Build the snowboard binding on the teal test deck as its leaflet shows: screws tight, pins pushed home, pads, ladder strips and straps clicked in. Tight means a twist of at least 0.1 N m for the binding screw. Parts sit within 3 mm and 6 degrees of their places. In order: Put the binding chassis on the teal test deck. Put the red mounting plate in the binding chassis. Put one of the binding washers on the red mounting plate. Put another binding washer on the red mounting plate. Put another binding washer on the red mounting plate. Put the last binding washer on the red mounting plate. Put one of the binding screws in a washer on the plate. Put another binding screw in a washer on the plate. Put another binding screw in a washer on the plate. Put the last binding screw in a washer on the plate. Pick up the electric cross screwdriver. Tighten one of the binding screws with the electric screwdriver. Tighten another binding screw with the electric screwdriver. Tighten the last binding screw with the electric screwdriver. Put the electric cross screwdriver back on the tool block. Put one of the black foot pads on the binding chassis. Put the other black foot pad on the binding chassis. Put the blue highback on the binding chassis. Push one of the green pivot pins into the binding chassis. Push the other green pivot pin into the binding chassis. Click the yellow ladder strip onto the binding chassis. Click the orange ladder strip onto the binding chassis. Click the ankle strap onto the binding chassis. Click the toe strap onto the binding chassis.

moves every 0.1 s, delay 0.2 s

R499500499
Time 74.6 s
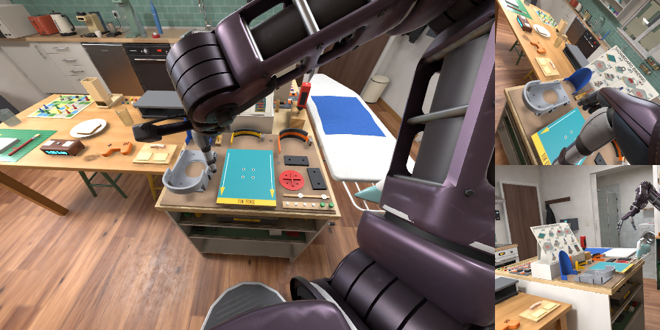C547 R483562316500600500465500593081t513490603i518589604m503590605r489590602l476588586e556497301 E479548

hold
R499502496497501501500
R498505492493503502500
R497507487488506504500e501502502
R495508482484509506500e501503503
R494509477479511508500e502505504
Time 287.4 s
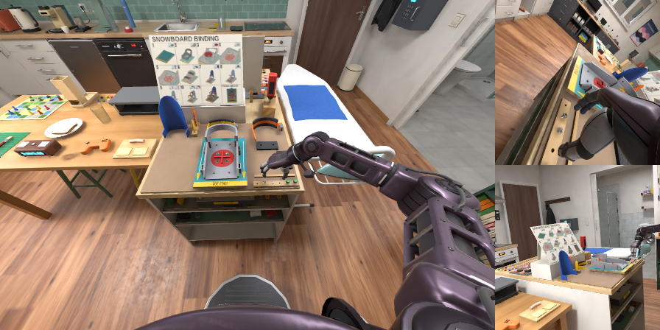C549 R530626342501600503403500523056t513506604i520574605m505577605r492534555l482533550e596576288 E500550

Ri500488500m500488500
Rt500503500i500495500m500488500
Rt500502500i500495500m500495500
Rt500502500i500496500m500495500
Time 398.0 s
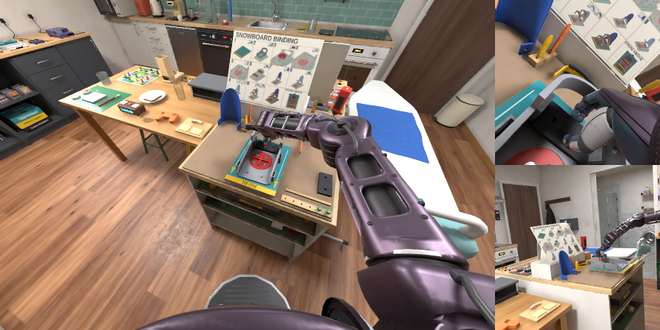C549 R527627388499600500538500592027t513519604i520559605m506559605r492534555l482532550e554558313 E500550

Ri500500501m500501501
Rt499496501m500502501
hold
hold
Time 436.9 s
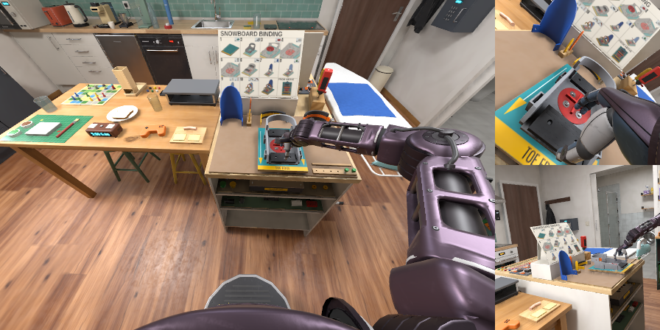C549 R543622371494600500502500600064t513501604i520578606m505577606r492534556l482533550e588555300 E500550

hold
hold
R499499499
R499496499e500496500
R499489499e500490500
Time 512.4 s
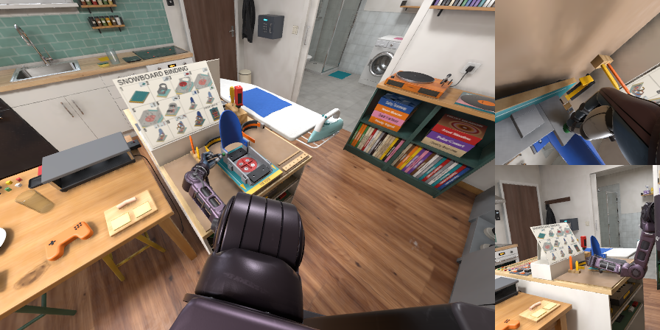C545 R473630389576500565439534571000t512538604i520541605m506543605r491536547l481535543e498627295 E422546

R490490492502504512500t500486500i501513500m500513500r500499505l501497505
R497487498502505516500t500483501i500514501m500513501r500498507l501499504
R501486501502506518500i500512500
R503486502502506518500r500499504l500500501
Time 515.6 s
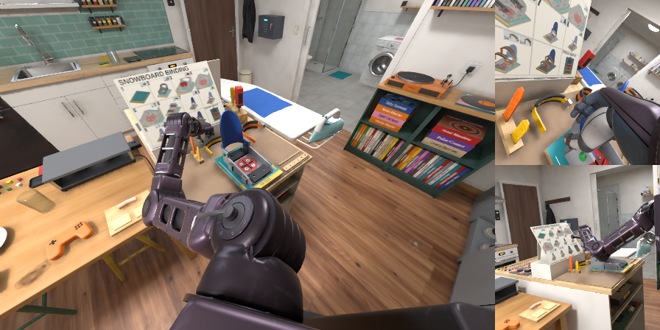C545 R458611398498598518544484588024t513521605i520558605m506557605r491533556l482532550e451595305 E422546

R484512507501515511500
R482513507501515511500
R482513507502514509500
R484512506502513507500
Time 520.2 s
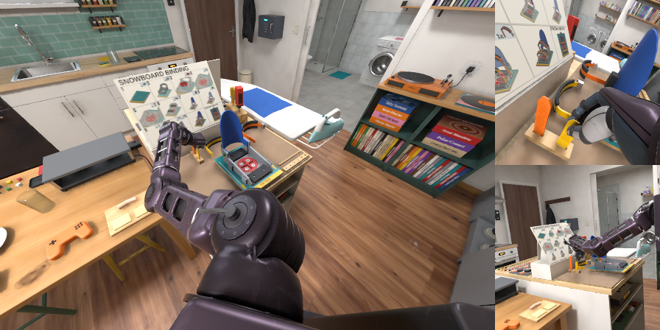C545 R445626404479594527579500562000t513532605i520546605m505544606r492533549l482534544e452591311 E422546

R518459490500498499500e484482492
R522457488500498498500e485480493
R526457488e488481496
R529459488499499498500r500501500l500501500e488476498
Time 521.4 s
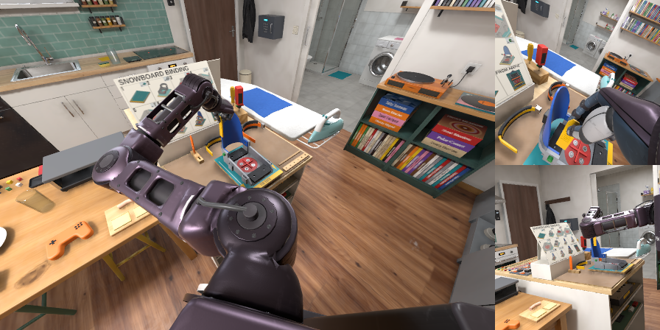C545 R482584393481595526575497566000t513532605i520546605m505544606r492536547l482535543e441565309 E422546

R548512495e514490522
R547517496501501501500e518497524
R546521497
R544524498500501501500
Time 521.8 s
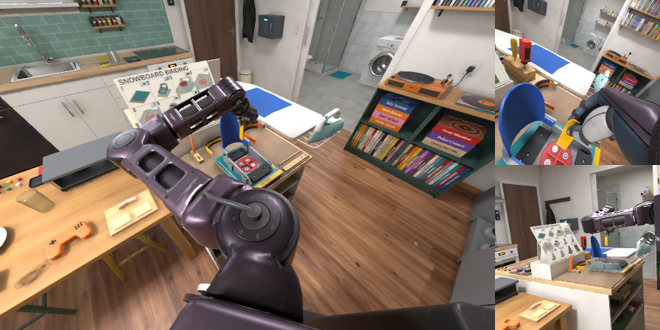C545 R503588390479595525575498566000t513532605i520546605m505544606r492536547l482535543e446561317 E422546

R543527499500501502500
R541529499501501502500
R535527499
R529525499501501501500
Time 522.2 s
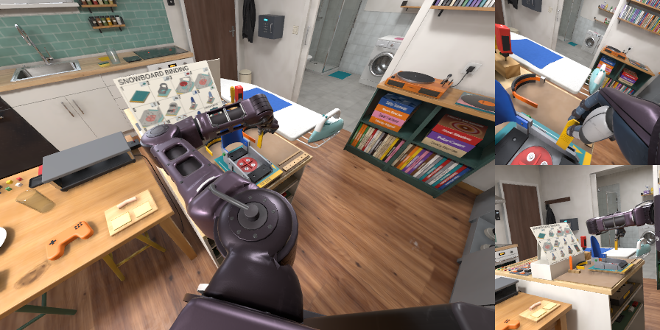C545 R522599390477594526576500565000t513532605i520546605m505544606r492536547l482535543e456564328 E422546

R516522499
R506518498
R500510498
hold
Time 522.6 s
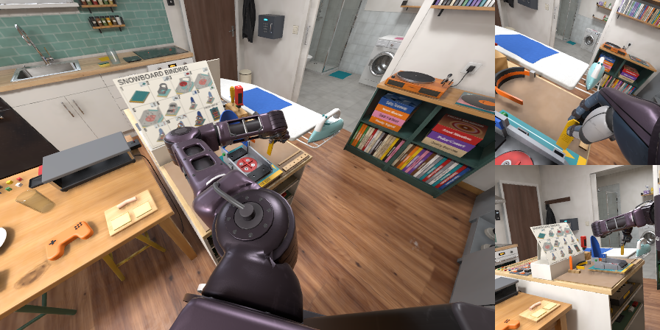C545 R532610390476593527576500565000t513532605i520546605m505544606r492536547l482535543e464569334 E422546

R499500499
hold
hold
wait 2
R499499499
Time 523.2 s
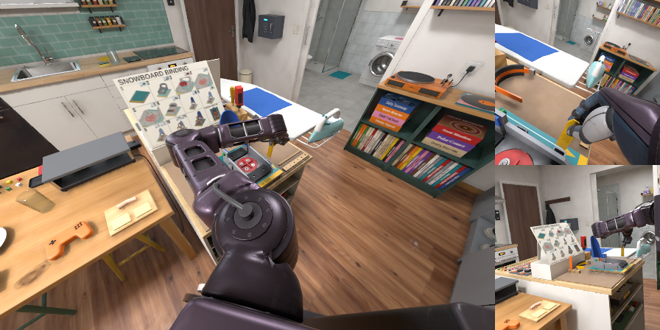C545 R532611390476593527576500565000t513532605i520546605m505544606r492536547l482535543e465570334 E422546

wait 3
R500504498500497498500
R499509497501495497500
R499512497501495497500
R499512498501496497500
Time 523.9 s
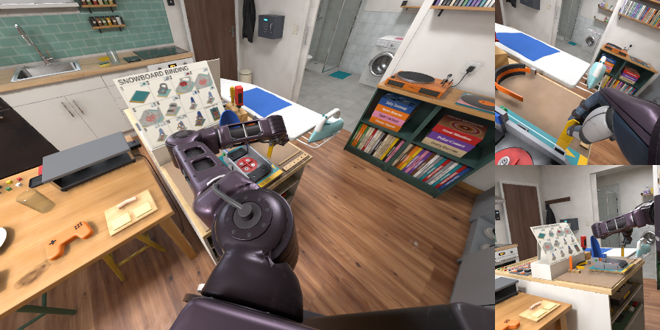C545 R532613390477594527574499567000t513532605i520546605m505544606r492536547l482535543e465571333 E422546

R500508499500497498500t499512496
R500505499
R499502498
R498501497
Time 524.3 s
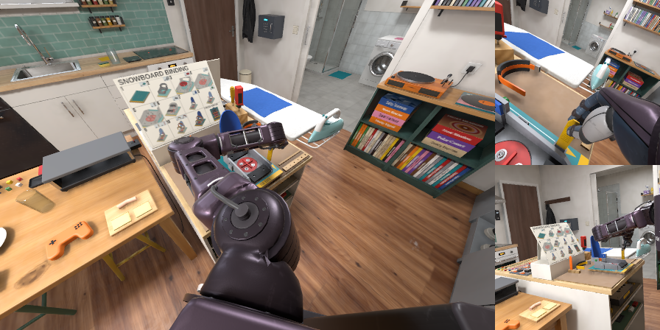C545 R532617389479594526571496571000t512532605i520546605m505544606r492536547l482535543e465575332 E422546

R498500497
R498500498
R499501498
R500503499
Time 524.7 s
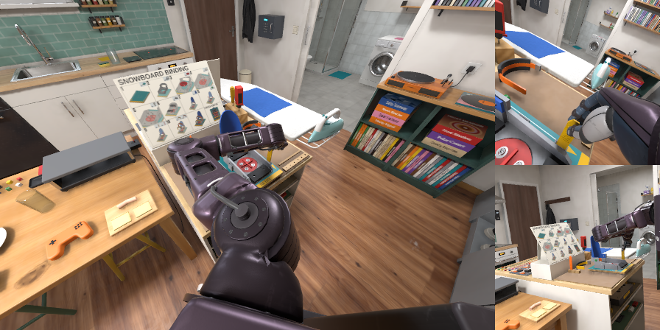C545 R531618389479594526571496571000t512532605i520546605m505544606r492536547l482535543e465576332 E422546

R500505499
R500505499
R500503499
hold
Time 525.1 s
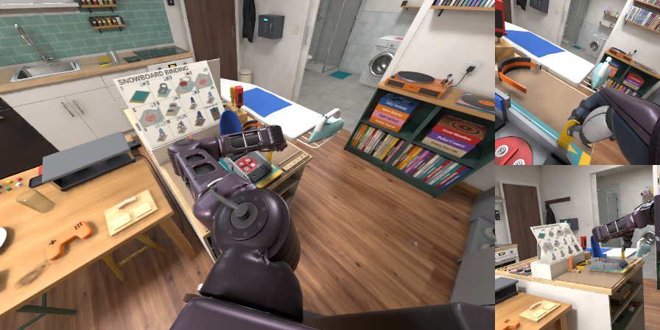C545 R531620389479594526571496571000t512532605i520546605m505544606r492536547l482535543e465577331 E422546

hold
R500502499t500515494i499494498m499491495
R500505499t502525488i498489496m499486492r500500501l501499501
R500506499t504534481i497485493m498482489
R500506499m499482488
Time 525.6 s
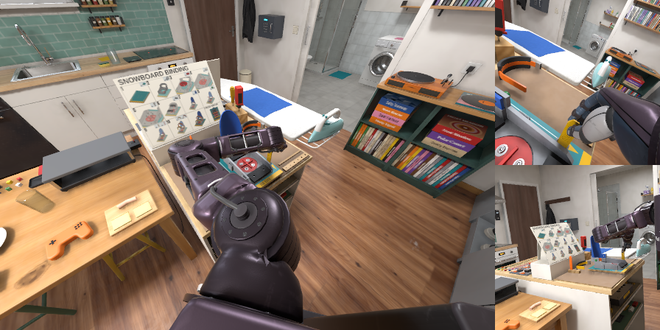C545 R531621389479594526571496571000t512532605i520546605m505544606r492536547l482535543e465577331 E422546

R500505499i497484492r499501499l500500499
R499505499
R499505499
R500505499
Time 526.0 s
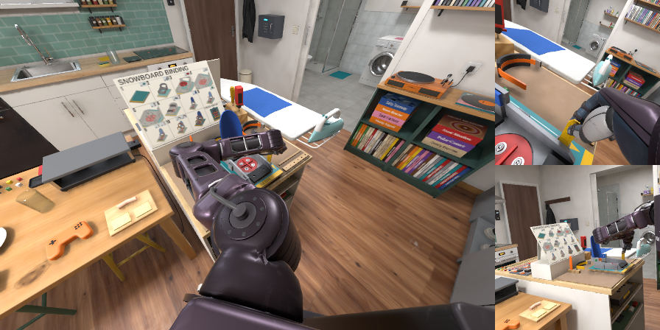C545 R531623389479594526571496571000t512533604i517545605m505543606r492536548l482535544e465579331 E422546

R500507499
R499509500
R499511500
R499513500t504533480m498483489
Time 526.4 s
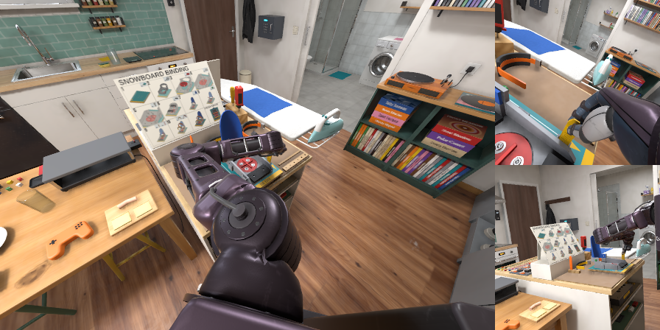C545 R531625389479594527571496571000t513534604i519545605m505543605r491536547l482535543e465580332 E422546

R499515500
R499516500
R499516501
hold
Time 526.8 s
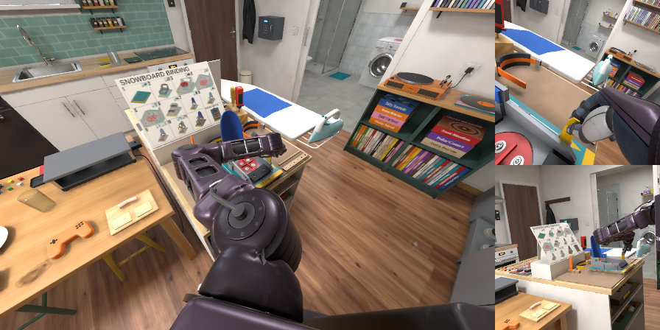C545 R532625390479594528571495570000t514534604i519545605m506543605r491536547l482535543e466581332 E422546

hold
R499510501
R499504501
R499499501
R499495500
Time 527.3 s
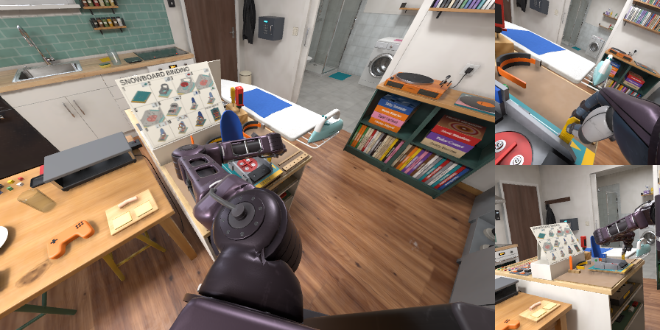C545 R532625390479594528571495571000t515534604i519545605m506544605r491536547l482535543e466581332 E422546

R500495500
hold
R500496499
hold
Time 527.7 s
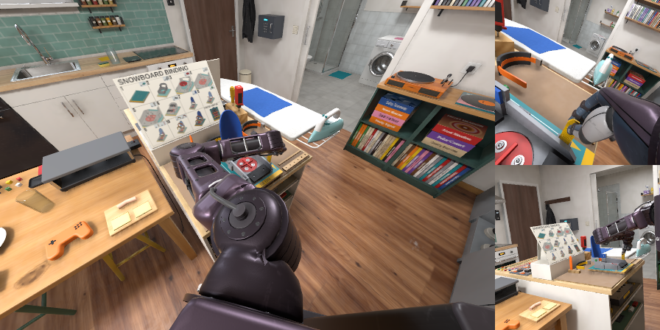C545 R531624389479594526571497571000t513534604i519545605m506544605r491536547l482535543e465579331 E422546

hold
R500497499
R500498500t504526487i498488494m498486492
Rt501509497i500496499m499495498
Rt500499500i500501500m500501500
Rt500497500i500503500m500503500
Rt500496500i500505500m500505500
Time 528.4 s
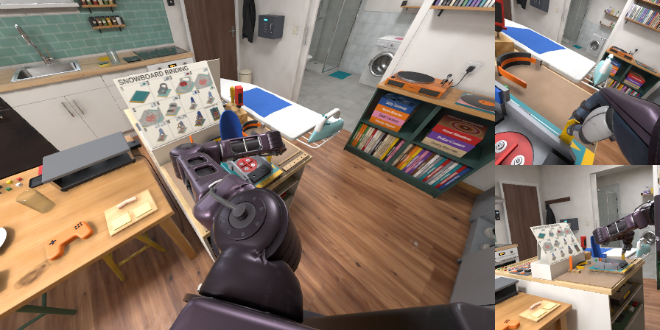C545 R531625389479594526571496571000t513532604i519546605m505544606r491536547l482535543e465579331 E422546

Rt500491499i500511500m500512499r500498502l500500502
R500500498i501508500m500510499r500499502l500499502
Rt500495500m500506500r500498506l501498505
Ri501501500r500499503l500499503
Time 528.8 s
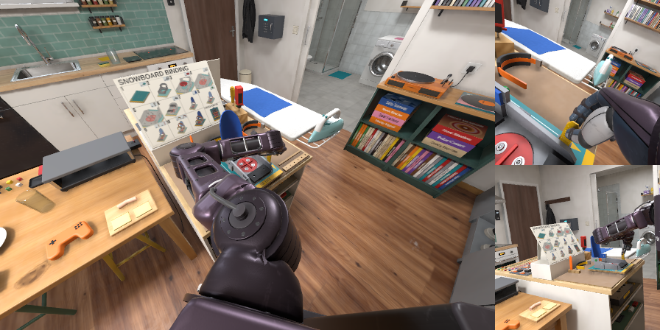C545 R531624389479594526571496571014t513526604i519553605m506552605r491535548l482535544e465579331 E422546

hold
Rr500500502l500500501
Rl501500501
hold
Rr500500502l501500501
Rl500500501
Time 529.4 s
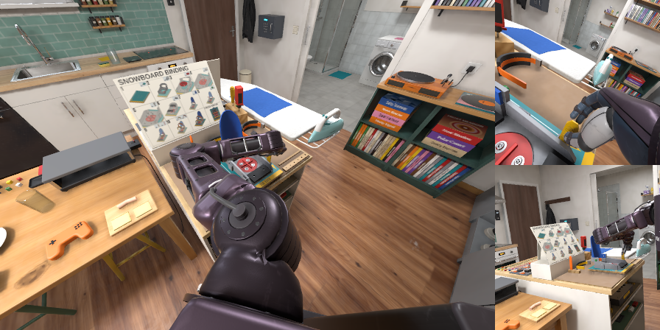C545 R531624389479594526571496571021t513522604i520556605m506556605r491534553l482533548e465579331 E422546

R500498499l500500501
R500490499r500500501l500500501
R499482499t500498500i500502500m500502500
R496477497
R491475495500501500500t500499500
R477479491500503500500
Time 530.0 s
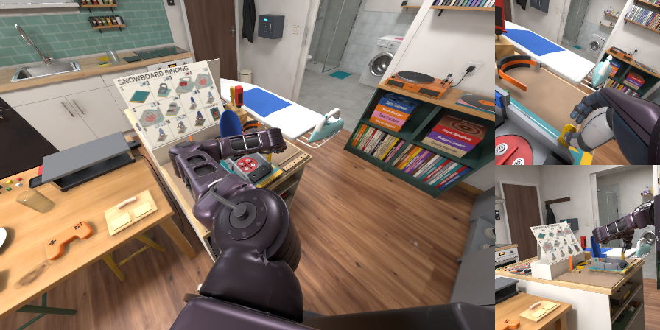C545 R531621389479594526571496571021t513522604i520556605m506556605r491534555l482533549e465578331 E422546

R463485487500505499500
R454489486501506499500e460483466
R449490488501506500500
R447491491501505500500
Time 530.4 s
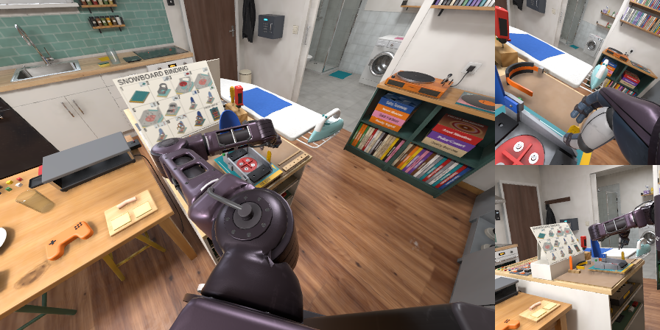C545 R522612385481594527574496568024t513521604i520558605m506558605r491534555l482533550e455572325 E422546

R448492494501504500500
R448493498501504501500
R448494502501504501500
R448496507501502502500
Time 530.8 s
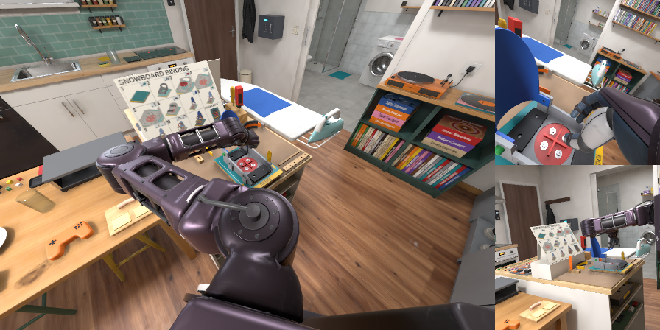C545 R500608382483594530579494562024t513521604i520558605m506558605r491534555l482533550e440563309 E422546

R449498511502501502500
R450500516502501503500
R451501519502501503500
R454502522502500504500
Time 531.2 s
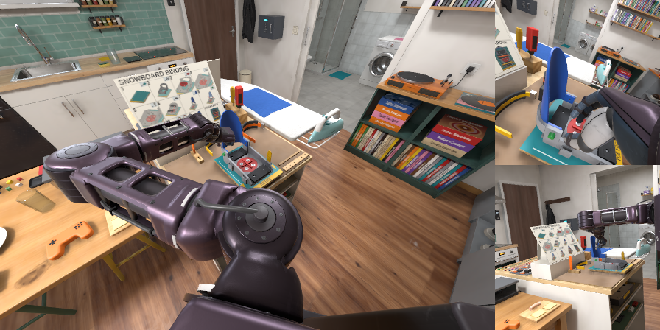C545 R478607386482593533581495559024t513521604i520558605m506558605r491534555l482533550e435554299 E422546

R456504526503499504500
R458505529503498504500
R460506531503497504500
R464506532503497505500
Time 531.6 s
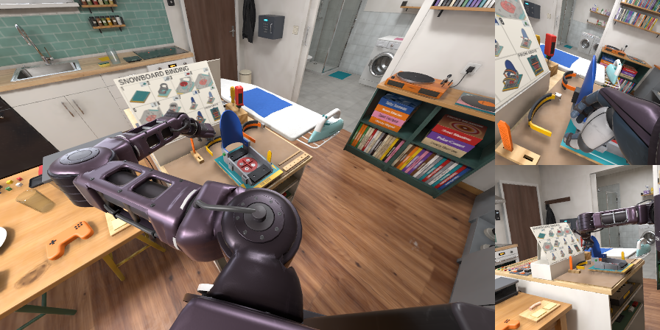C545 R457608396478591536581497558024t513521604i520558605m506558605r491534555l482533550e436558300 E422546

R468507532503497505500
R477505525502497504500
R485504517502498503500
R493501508
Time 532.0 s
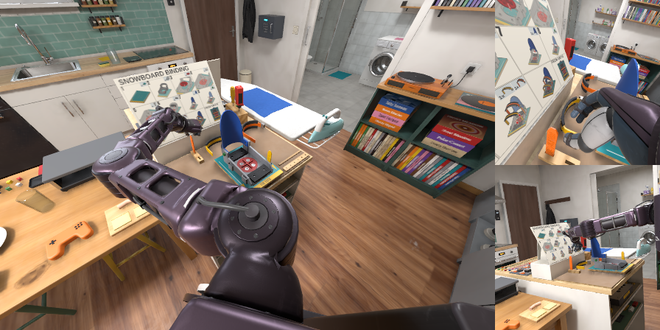C545 R440611410472588538579499562024t513521604i520558605m506558605r491534555l482533550e442566311 E422546

hold
hold
hold
hold
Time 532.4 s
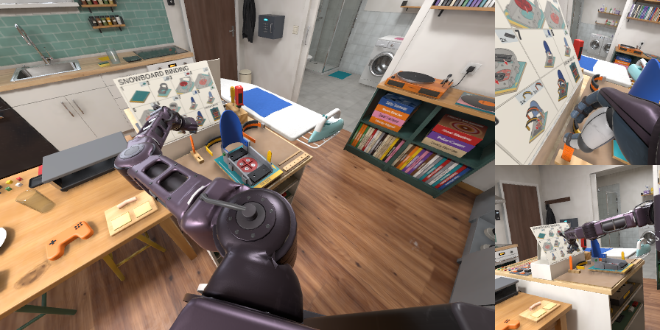C545 R436612415469587539578499563024t513521604i520558605m506558605r491534555l482533550e446568316 E422546

hold
R502499499
hold
hold
hold
